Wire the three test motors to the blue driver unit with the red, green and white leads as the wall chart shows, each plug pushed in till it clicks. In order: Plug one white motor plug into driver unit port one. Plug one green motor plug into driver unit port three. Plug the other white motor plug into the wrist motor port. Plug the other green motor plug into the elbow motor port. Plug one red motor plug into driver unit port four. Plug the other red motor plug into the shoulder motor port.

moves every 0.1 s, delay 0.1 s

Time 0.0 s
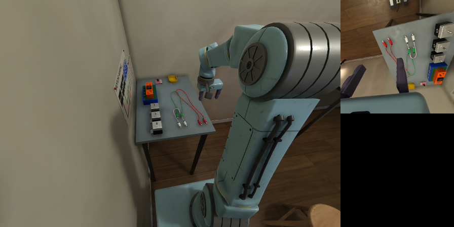C546 R541599371500600500402500482072e543520294

hold
B505500500
B517500500
B532500500
B545499500
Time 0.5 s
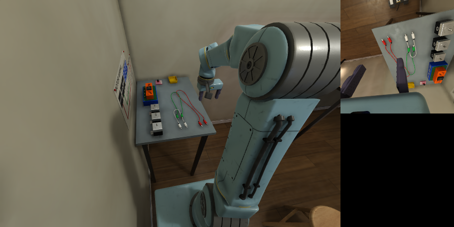C546 R541599371500600500402500482072e544520293

B551499500
B551500500
B544500500
B531499500
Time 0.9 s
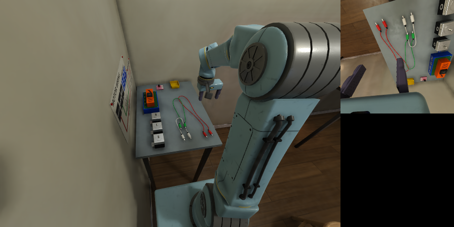C546 R541600371500600500402500482072e544520294

B516500500
hold
hold
hold
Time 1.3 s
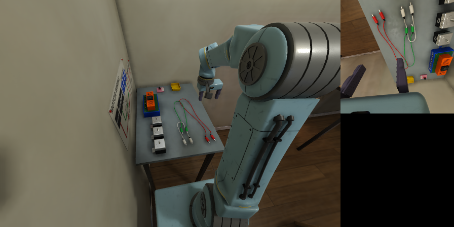C546 R541599371500600500402500482072e543520294

hold
hold
hold
R499507499500492500497
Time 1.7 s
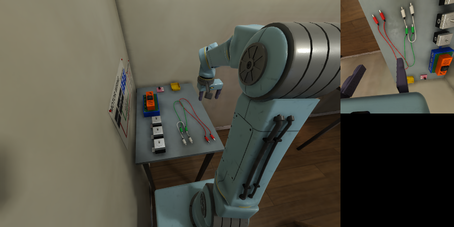C546 R541599371500600500402500482072e543520294

R498513497501484500500
R497516496501481500494
R497516496501481500493
R497517497501481501500
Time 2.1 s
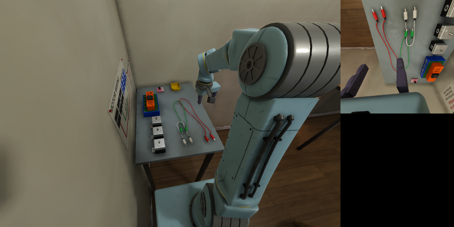C546 R540605370500600501408501461063e544520295

R497516497501481501496
R497515496501481500500
R497516496501481500497
R498516496501481501500
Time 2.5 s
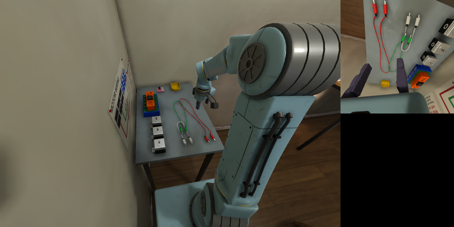C546 R538613368499600502426501433055e544520297

R497516496501481501496
R497516496501481501500
R497516497500481500497
R497516496500481500500
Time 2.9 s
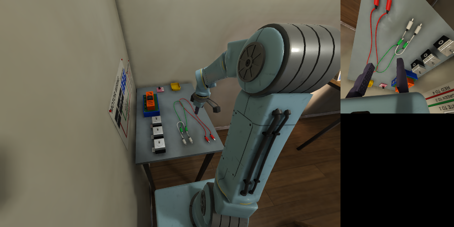C546 R537620366497600502448500415048e545521299

R497516496501481501496
R497516496501481501500
R497516497500481501497
R497516496500481501500
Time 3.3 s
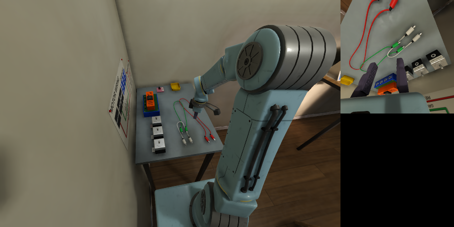C546 R536626365496600502471500404042e546522302

R497516496500481501497
R497515496500481501500
R497515496500480501497
R498514496500481501500
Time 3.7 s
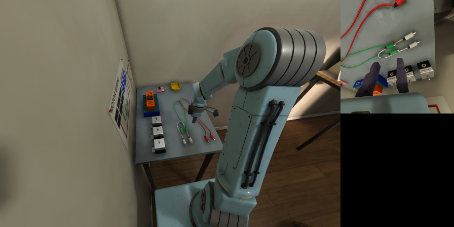C546 R534634363494600499504500400034e548524307

R497512496500481501500
R497511496500481501500
R497510495500481501496
R497509495500481501500
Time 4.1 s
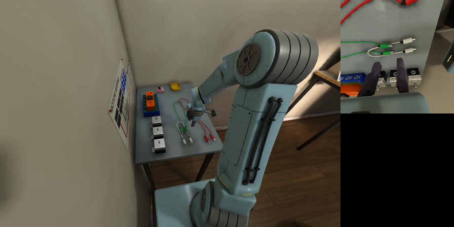C546 R533638361493600498529500404032e550526310

R497508496500481501500
R497508496500480501500
R497507496500481501500
R497507495500481500500
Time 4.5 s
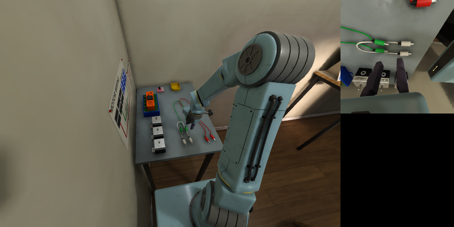C546 R531642359493600495559500419030e553528314

R497506495499481500497
R497505496499481501500
R497505496499481501500
R497505495499480501500
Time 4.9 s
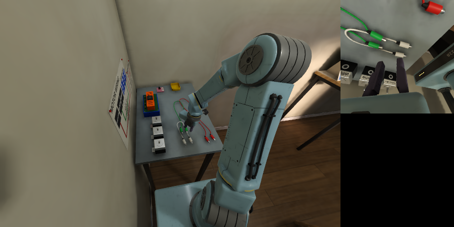C546 R531645358494600492577500436027e554529315

R497504495500480500500
R497503495500481500500
R497504495499481500500
R497504496499481501500
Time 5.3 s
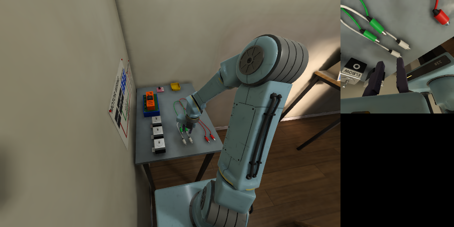C546 R529647355496599490594500465027e556530318

R497503496499481501500
R497502495499481500500
R497502495499480500500
R497502495499481500500
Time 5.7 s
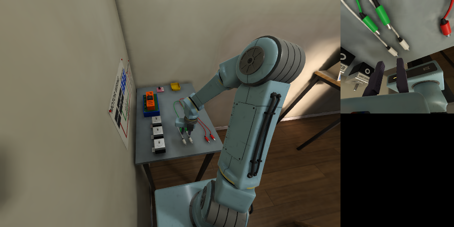C546 R528648353499599487600500494027e557532320

R498502496499482500500
R498501496499482500500
R498501496499485500500
R498501498500491500500e503502502
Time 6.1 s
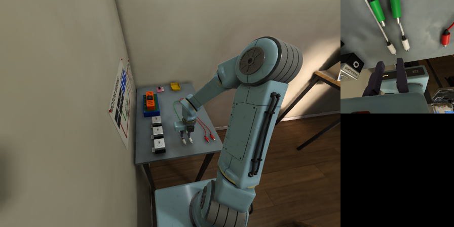C546 R527648352502599486598500518027e557532320

hold
hold
hold
R499511500500497500500
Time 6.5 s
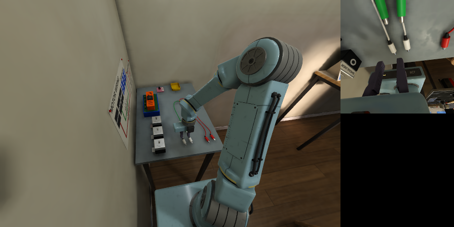C546 R526648351503599487597500523027e558533321

R498521501500494500500
R498525501500493500500
R498523501500494500500
R498520500500496500500
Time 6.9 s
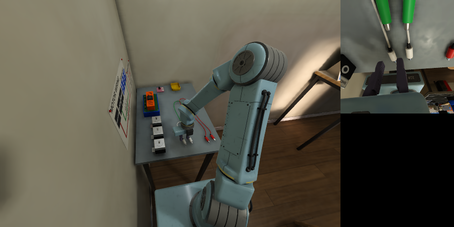C546 R526657352504599487595500531027e557537327

R499516501500499500492
R499508500
R498502500
hold
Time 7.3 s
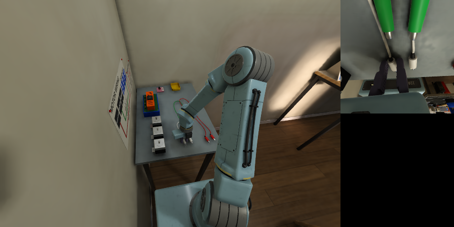C546 R525662352504599487594500533019e555541333

hold
R500500500500500500480
hold
hold
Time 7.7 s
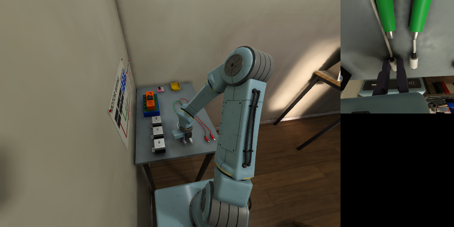C546 R525662352504599487594500533014e554541333

hold
hold
hold
hold
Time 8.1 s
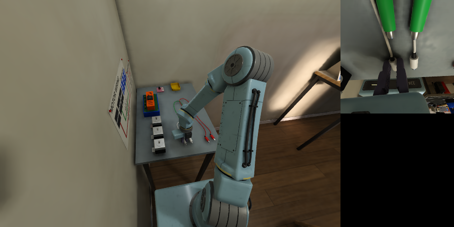C546 R525662352504599487594500533013e554541333

hold
R500484500500507500500
R499469501500514500500
R496470505500518500500
R493482511500519500500
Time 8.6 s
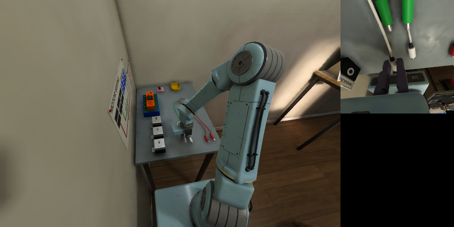C546 R524654352503599487598500520013e556537328

R490490515500519500500
R489495516499519500500
R489497517500520500500
R490497518500520500500
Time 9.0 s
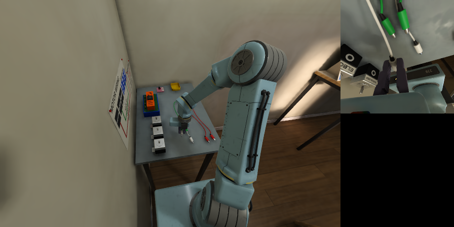C546 R520650359498599486599500487013e554536327

R489497517500519500500
R489497518500519500500
R489497517500520500500
R489497517500520500500
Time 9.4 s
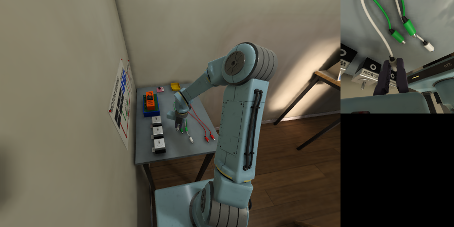C546 R515648367494599487591500458013e551538329

R489498517500519500500
R489499518501519500500
R490500518501519500500
R489500518500520500500
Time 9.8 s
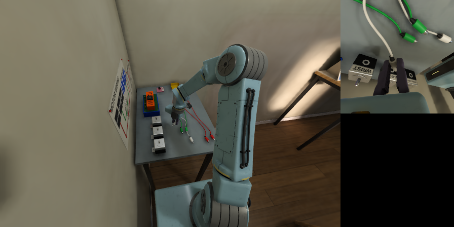C546 R511648374491599489577500436013e549539331

R489501517500520500500
R489503517500519500500
R490504518500519500500
R489505518500520500500
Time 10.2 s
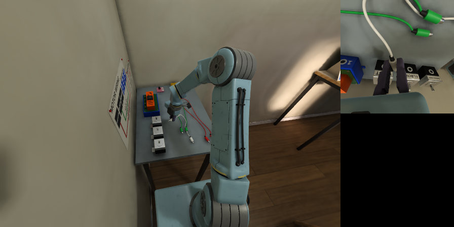C546 R506649382488599492552500415013e543542336

R489506518500520500500
R490507518500519500500
R491508516500518500500
R491508513501515500500
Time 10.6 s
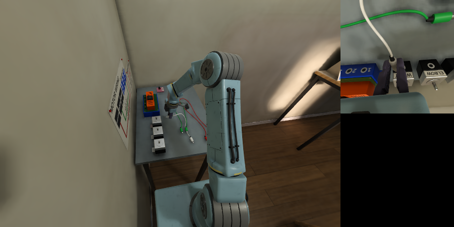C546 R501652390487599496525499403013e538546339

R495505508501509500500
hold
hold
hold
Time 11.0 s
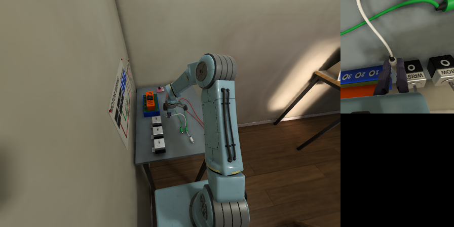C546 R500653392486599498517500402013e536547341

hold
R500500500
R498502508
R494505523
R492507535500501499500
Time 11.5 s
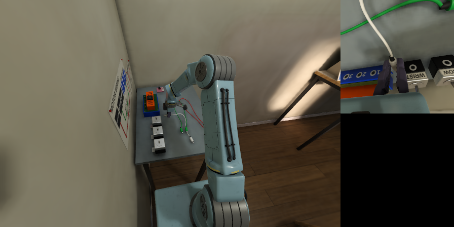C546 R499654396486599498518500402013e536550343

R491508540500502499500
R490507534
R487506522
R486503510
